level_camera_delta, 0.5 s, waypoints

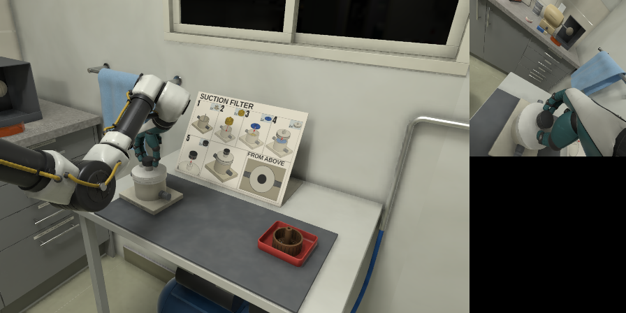R -234 425 872, 0 100 0, -76 0 65, 41, tips 14 19 125, 24 74 125, 6 75 126, -10 40 66, -21 39 60. Base. Camera 568, 2 42 91, 100 -4 0

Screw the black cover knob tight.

R500501501500509499474t501509500i500496500m500493500r500500499l500500499 B500500500
